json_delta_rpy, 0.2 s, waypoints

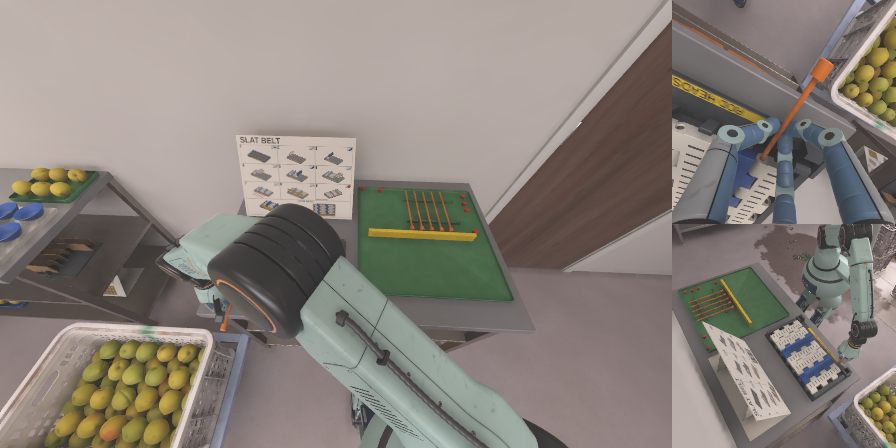R 259 532 838, 0 0 -100, 2 100 0, 6, tips 0 -14 147, 7 6 146, -8 6 146. Base. Head 2 53. Camera 48 213 1498, 61 2 -79, 4 -100 0

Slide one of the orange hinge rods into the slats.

{"arm": {"position": {"x": -11.0, "y": -1.4, "z": 18.0}, "rotation": {"roll": 0.0, "pitch": 0.0, "yaw": 2.5}, "grip": 0.13, "thumb": {"thumb_x": 0.0, "thumb_y": -7.0, "thumb_z": -1.0}, "index": {"index_x": 8.0, "index_y": 4.0, "index_z": 0.0}, "middle": {"middle_x": -7.0, "middle_y": 3.0, "middle_z": 0.0}}}
